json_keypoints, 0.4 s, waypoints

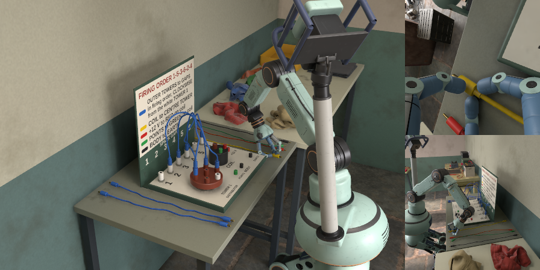R 253 -297 8, -59 14 -79, 77 -19 -61, 18, tips 0 -18 133, 14 7 133, -15 8 132. Base. Camera -289 1432 1048, 41 -78 -47, -88 -47 0
{"arm": {"points": [324.3, -314.5, 103.2, 238.5, -293.7, 19.9, 267.6, -300.9, -3.3], "thumb": [0.0, -18.0, 132.7], "index": [13.8, 7.3, 132.5], "middle": [-15.4, 7.7, 132.3]}, "base": [0.0, 0.0, 0.000]}

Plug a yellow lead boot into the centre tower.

{"arm": {"points": [324.1, -314.3, 100.2, 240.3, -294.0, 15.2, 264.5, -299.9, -4.2], "thumb": [0.0, -15.8, 131.5], "index": [9.4, 5.4, 131.0], "middle": [-10.5, 6.1, 130.5]}}
